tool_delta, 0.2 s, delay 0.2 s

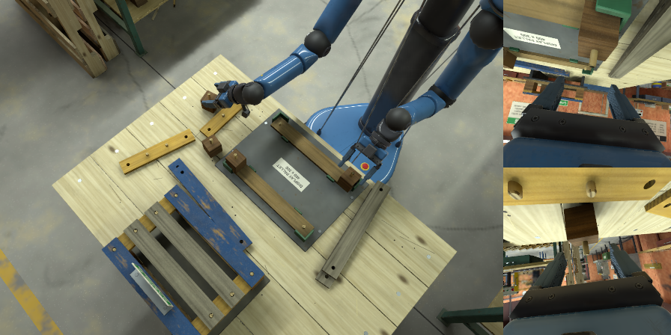R -151 1235 824, -70 61 38, -48 0 -88, 81. L 337 1184 483, -56 61 -56, 71 0 -70, 81. Base. Camera 1328, 0 92 39, 100 0 0

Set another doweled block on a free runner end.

R498500522500500500500 L500500500 B500500500
